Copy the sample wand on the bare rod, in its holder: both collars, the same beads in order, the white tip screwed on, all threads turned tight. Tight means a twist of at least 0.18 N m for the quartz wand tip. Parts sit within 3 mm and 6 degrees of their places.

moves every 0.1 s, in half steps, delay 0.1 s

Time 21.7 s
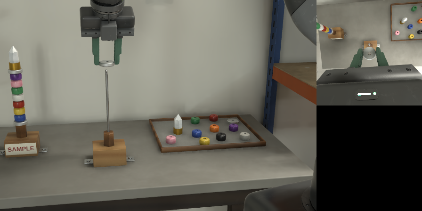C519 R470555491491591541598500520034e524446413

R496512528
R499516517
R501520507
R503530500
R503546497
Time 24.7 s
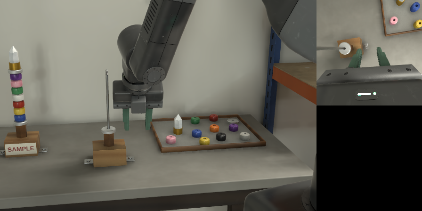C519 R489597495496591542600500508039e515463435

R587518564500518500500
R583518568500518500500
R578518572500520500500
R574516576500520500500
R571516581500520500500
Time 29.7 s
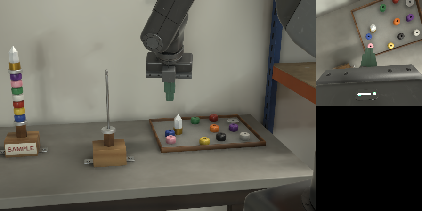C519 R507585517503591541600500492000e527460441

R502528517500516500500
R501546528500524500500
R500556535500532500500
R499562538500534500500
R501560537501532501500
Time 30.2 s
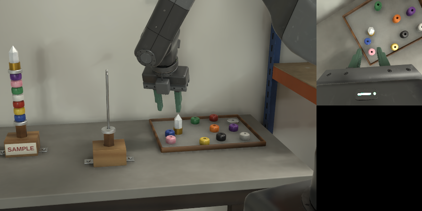C519 R507596524512591539596500471039e523469448

R503548530501528501500
R502534520500520500500
R501516510500510500500
hold
R501498499
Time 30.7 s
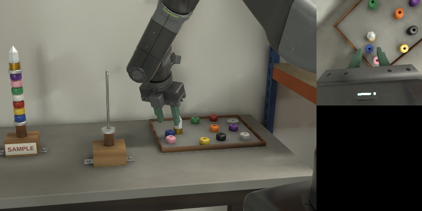C519 R507606531519591536589500454039e518482456

hold
R501502499
R501510501
R503522503
R504532504
R505536506
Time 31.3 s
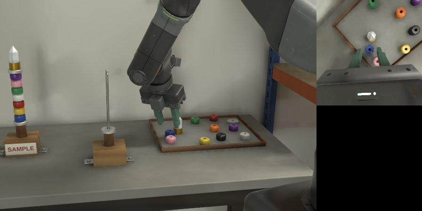C519 R507609531518591536589500454039e518484457

R504530504
R503518503
R503508500
hold
hold
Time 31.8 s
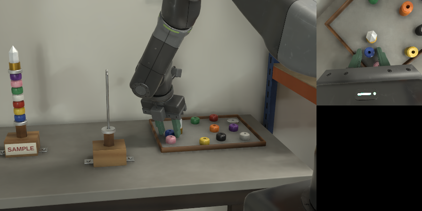C519 R508616532518591536589500454039e517489460

R501498499500500500461
hold
hold
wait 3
R499474493
R495446486500498500500
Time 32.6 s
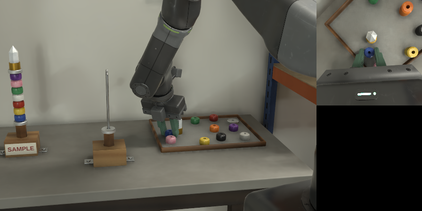C519 R508616532519591536589500454027e517489460

R484422471500492500500
R472412458500484500500
R463408447500476500500
R462410443500474500500
R459414440500472500500
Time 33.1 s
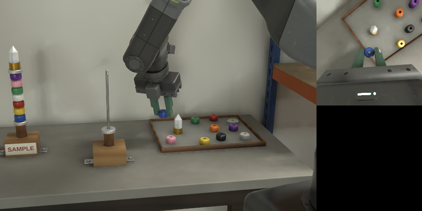C519 R502596524514591538594500465027e519472448

R459416440500470500500
R458418438500468500500
R457420434500468500500
R454424431500472500500
R451430428500476500500
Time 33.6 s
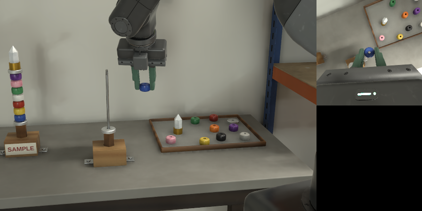C519 R490573507503591541600500493027e523454429

R443438428497474500500
R437446433499472501500
R440458457500476500500
R450470480500484500500
R472486496499492501500
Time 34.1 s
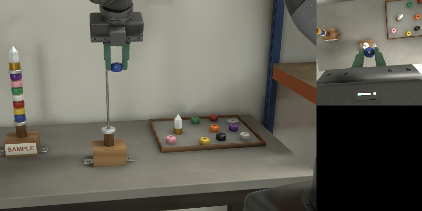C519 R474557490493591541599500517027e525446414

R492496500
R503498500
hold
hold
hold
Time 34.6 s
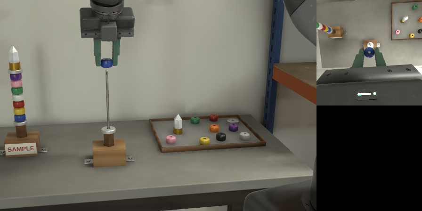C519 R470556490491591540598500520027e524446413

hold
R504498499
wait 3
R501500513
R499502523
R499506525
R499510520
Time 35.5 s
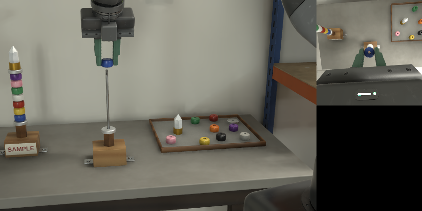C519 R470557493491591540598500520027e523447415

R499514511
R500520503
R501532499
R503548497
R503566497
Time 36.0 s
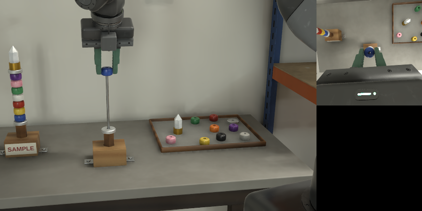C519 R469564496492591540598500520027e520450419

R501580499
R503586500
R503584500
R503578497
R503568497
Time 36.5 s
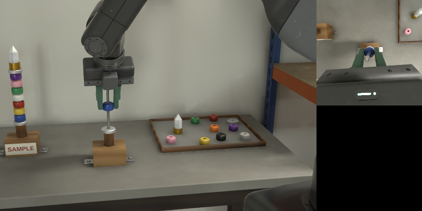C519 R469586496492591540598500520027e511460426

R501546499
R501526499500500500512
R503510497
hold
hold
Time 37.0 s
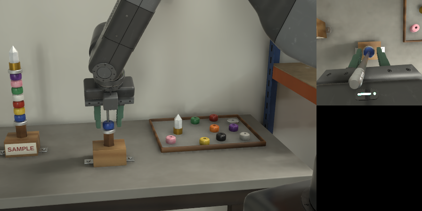C519 R469595495492591540598500520039e507467431

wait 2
R507492481
R515484463
R538480458501504501500
R563484468501508501500
R579498501500512500500
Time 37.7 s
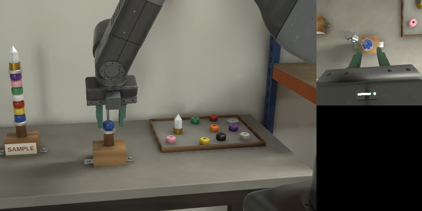C519 R473593489492591540598500519039e509463428

R586514536501514499500
R589522551501514499500
R589520551501514501500
R589518551501516501500
R591520550501516499500
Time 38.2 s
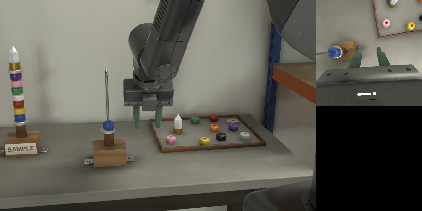C519 R495596497497591542600500507039e520462438

R588520550501516499500
R588520550503516500500
R589518551503514500500
R587518548501514501500
R569514537501512501500
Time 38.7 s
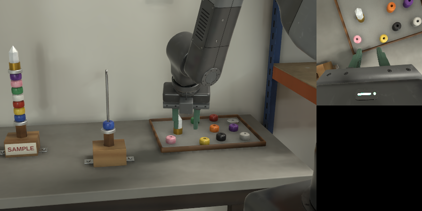C519 R520602511504590543600500492039e535466453

R548510527501508499500
R525504513501504499500
R508500503
hold
hold
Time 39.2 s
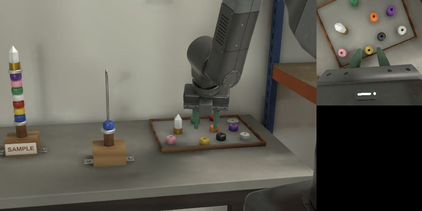C519 R531605517506590543599500486039e542469458

hold
R499498499
R497498497
hold
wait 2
R499512501
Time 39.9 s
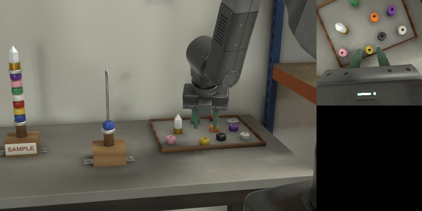C519 R531604517507590543599500485039e542469458

R501524504
R503534506
R501536507
R501530507
R501518501
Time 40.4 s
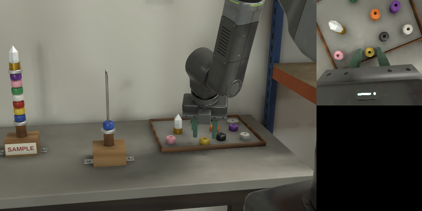C519 R531612519507590543599500485039e542475463

R501508499
hold
R500498500
R500498500500500500461
hold
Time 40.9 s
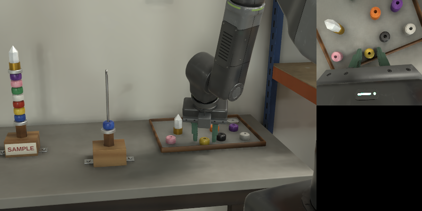C519 R531614519507590543599500485039e543477465

R500498497
hold
hold
hold
R500476494
R495452488
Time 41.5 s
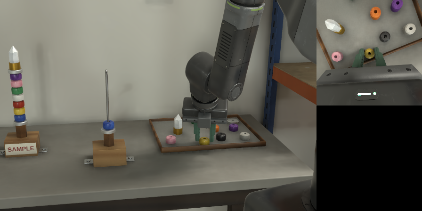C519 R531614519507590543599500485027e543477465

R477430478500496500500
R459420470500494500500
R444418467500490500500
R434424468501488499500
R429426467501488499500
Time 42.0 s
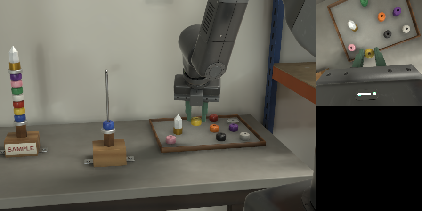C519 R522596514504590544600500490027e536463450

R429426467500488500500
R431426465499488501500
R431426465500488500500
R429426467500488500500
R429428467500488500500
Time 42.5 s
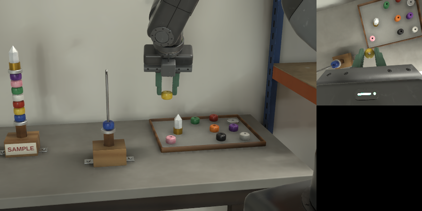C519 R503576505499590544600500502027e530451430

R429430467499486499500
R425432465500486500500
R420442462500486500500
R418454460500488500500
R429472467499490501500
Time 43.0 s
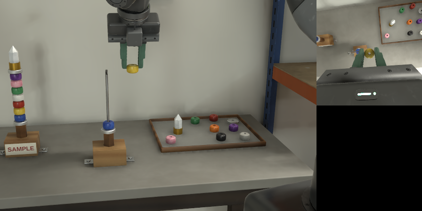C519 R482558496494590544599500515027e528445416

R449486473499492501500
R475496485
hold
hold
R503498500
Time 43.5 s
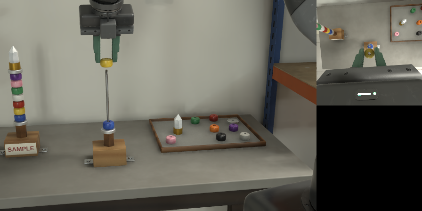C519 R470554491491590543598500520027e525445413

R501498501
R501500513
R499504525
R497508527
R498514518
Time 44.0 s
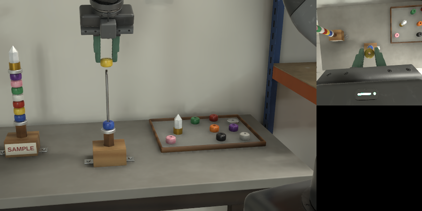C519 R469555494491590542598500520027e524447415

R500518508
R501524501
R503542497501500501500
R503564497
R503580500
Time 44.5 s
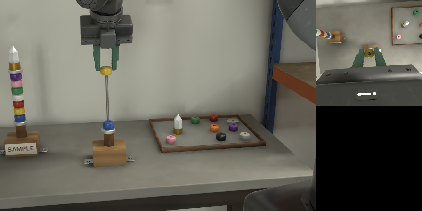C519 R469562496491590543598500520027e520450418

R503588500
R503586497
R503578497
R503554497
R503532497500500500512
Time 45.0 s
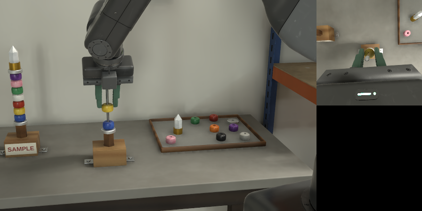C519 R469585496491590543598500520027e511461427

R501512499
hold
hold
hold
hold
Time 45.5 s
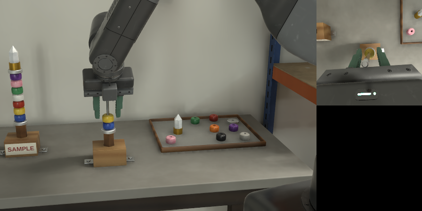C519 R469589496491590543598500520039e509464429

hold
hold
R506498500
hold
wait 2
R507488478
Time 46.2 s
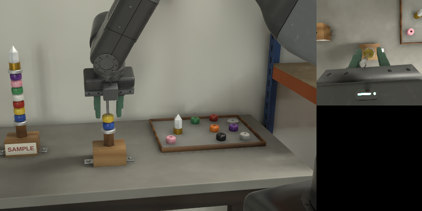C519 R469589496491590543598500520039e509464429

R516480458
R542480460500504500500
R568488479500510500500
R583502517500514500500
R587514548500514500500
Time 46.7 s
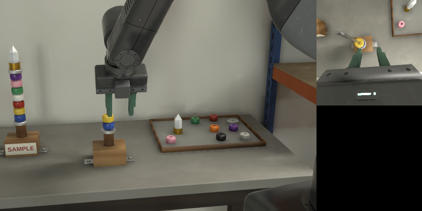C519 R479586490493590544599500516039e514458425

R584520567500514500500
R580520573500514500500
R574518579500516500500
R571516581500518500500
R569518583500520500500
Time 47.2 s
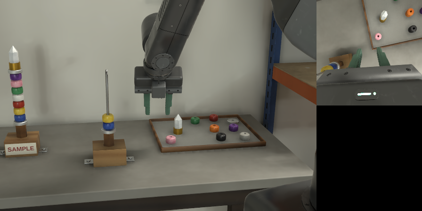C519 R501591509499590544600500501039e523461439

R565518584500518500500
R564518585501516499500
R564518585501518499500
R562516587503518500500
R561516585503516500500
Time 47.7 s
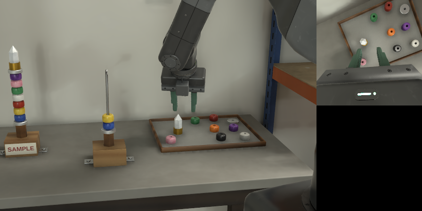C519 R519597532507590543599500484039e530470453

R561518585500516500500
R562518587500516500500
R562518587501516499500
R561516582501516499500
R549514566500514500500
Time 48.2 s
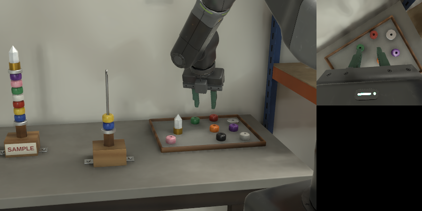C519 R536603556513590541595500470039e537483467

R536510546500510500500
R519504524
hold
hold
hold
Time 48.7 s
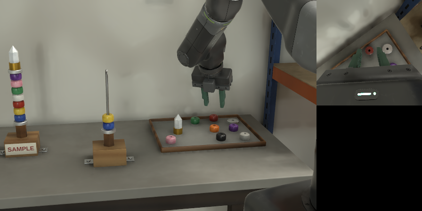C519 R543605565516590540593500464039e541491473

hold
hold
hold
R497498497
hold
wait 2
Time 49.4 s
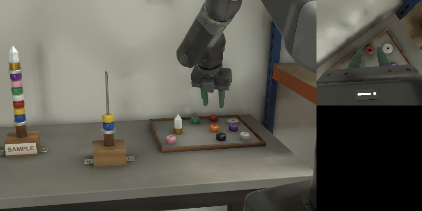C519 R542605565516590541593500464039e541491472

R503510500
R503524503
R504534504
R503536506
R501528504
R501518501
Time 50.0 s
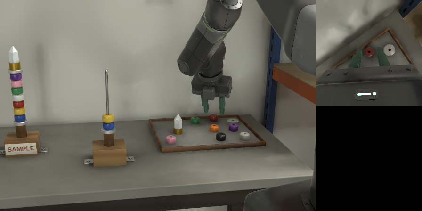C519 R543611566516590540593500464039e541496475

hold
R500500500
hold
R500498497501500499461
R500498497
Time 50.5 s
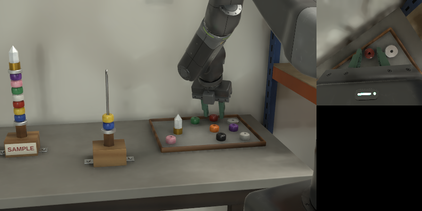C519 R543614567516590541593500464039e540499476

hold
hold
hold
hold
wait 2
R499478493
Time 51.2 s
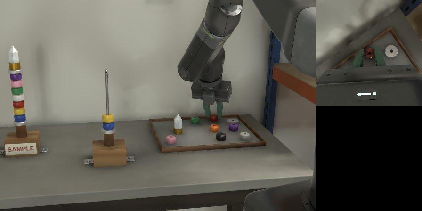C519 R543614567516590541593499464027e540499476

R494454487
R479436471501496501500
R463430453500492500500
R449434441500488500500
R440444436499486501500
